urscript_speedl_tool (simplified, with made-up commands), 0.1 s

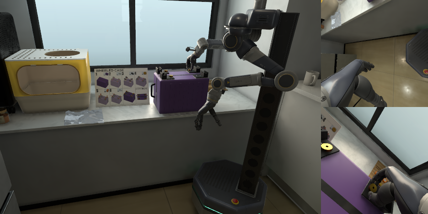R 245 429 1691, -1 100 1, -37 -1 93, 23, tips 16 29 124, 24 66 125, 6 67 126, -10 43 56, -22 42 51. L 283 579 1050, 25 86 -44, 80 -44 -41, 96, tips 15 12 123, 21 -106 124, 4 -106 125, -13 -107 122, -28 -104 102. Base. Camera 1392, 1 41 91, 100 -3 0

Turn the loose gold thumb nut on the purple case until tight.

right: speedl(in_tool([-0.001, 0.007, -0.003, 0.03, 0.02, -1.36]), a=5)
right: rq_move(183)
right: set_thumb([0.000, 0.000, 0.000])
right: set_index([0.000, 0.000, 0.000])
right: set_middle([0.000, 0.000, 0.000])
right: set_ring([0.000, 0.000, 0.000])
right: set_little([0.000, 0.000, 0.000])
left: speedl(in_tool([-0.001, 0.003, 0.002, 0.00, 0.00, 0.00]), a=5)
left: rq_move(0)
left: set_thumb([0.000, 0.000, 0.000])
left: set_index([0.000, 0.000, 0.000])
left: set_middle([0.000, 0.000, 0.000])
left: set_ring([0.000, 0.000, 0.000])
left: set_little([0.000, 0.000, 0.000])
set_base([0.000, 0.000, 0.00])
